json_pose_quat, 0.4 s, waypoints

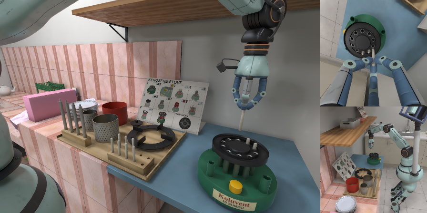R 477 -383 263, 0 0 -100, 100 -8 0, 4, tips 0 -10 146, 8 4 146, -9 5 146. Base. Camera -50 -365 406, 83 45 -32, 48 -88 1
{"arm": {"position": [0.477, -0.383, 0.263], "rotation": [0.001, -0.735, -0.678, -0.002], "gripper": 0.004, "thumb": [0.000, -0.010, 0.146], "index": [0.008, 0.004, 0.146], "middle": [-0.009, 0.005, 0.146]}, "base": [0.000, 0.000, 0.000]}

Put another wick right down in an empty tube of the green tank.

{"arm": {"position": [0.476, -0.383, 0.217], "rotation": [-0.001, -0.735, -0.678, -0.002], "gripper": 0.000, "thumb": [0.000, -0.003, 0.143], "index": [-0.002, -0.001, 0.141], "middle": [0.001, 0.000, 0.140]}}
